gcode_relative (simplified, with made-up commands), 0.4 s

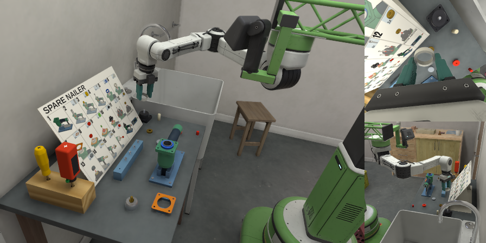R 858 18 188, 7 -3 -100, -53 -85 -1, 44. Base. Camera 465 900 657, 19 -83 -52, -95 -29 11

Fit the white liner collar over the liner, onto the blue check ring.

G91 G1 X-32.1 Y38.5 Z3.3 A-2.3 B2.2 C16.4 S33.6
